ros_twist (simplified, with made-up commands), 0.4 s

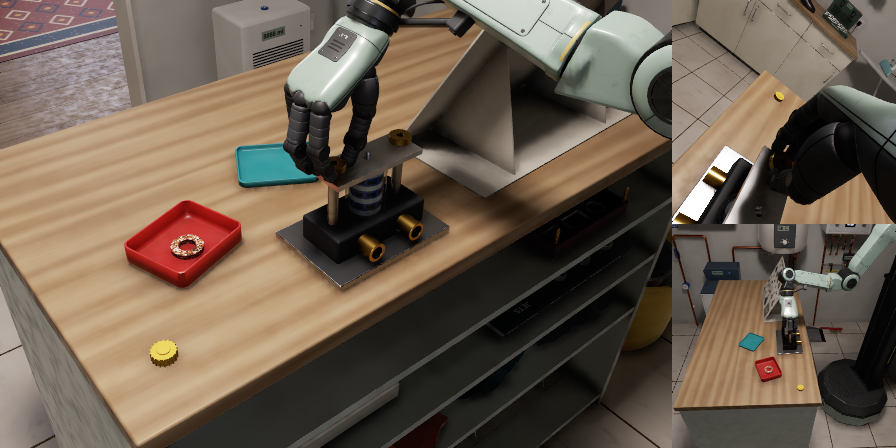R 630 82 146, -1 0 -100, 24 97 0, 20, tips 20 37 148, 31 74 149, 8 77 150, -13 48 75. Camera 208 685 628, 45 -64 -62, -81 -58 2

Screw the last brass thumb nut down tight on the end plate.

twist: {linear: {x: 0.000, y: 0.000, z: 0.000}, angular: {x: 0.00, y: -0.01, z: -1.47}}
gripper: {position: 0.005}
thumb: {thumb_x: 0.000, thumb_y: 0.000, thumb_z: 0.000}
index: {index_x: 0.000, index_y: -0.002, index_z: -0.001}
middle: {middle_x: 0.001, middle_y: -0.003, middle_z: 0.000}
ring: {ring_x: 0.000, ring_y: 0.003, ring_z: -0.008}
